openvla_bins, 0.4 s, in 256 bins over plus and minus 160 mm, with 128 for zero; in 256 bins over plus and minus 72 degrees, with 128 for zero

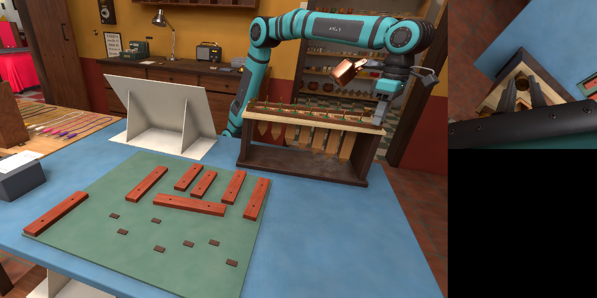R 459 -86 722, -5 88 47, -73 29 -62, 22. Base. Camera 1248, 4 -88 -47

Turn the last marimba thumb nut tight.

128 128 128 129 106 116 87 128 128 128
